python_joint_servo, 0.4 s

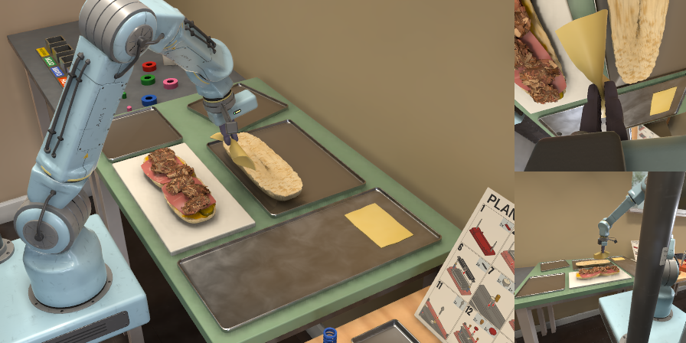R joints 37 23 61 121 -49 49 -57, 474 84 1033, 18 0 -98, 98 1 18, 5. Torso joints 525. Base. Camera -65 -1098 1787, 38 75 -55, 88 -48 -4
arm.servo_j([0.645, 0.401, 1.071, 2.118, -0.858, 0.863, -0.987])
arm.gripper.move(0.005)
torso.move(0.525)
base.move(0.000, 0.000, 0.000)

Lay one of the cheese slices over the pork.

arm.servo_j([0.253, 0.358, 0.970, 2.183, -0.966, 0.789, -0.522])
arm.gripper.move(0.006)
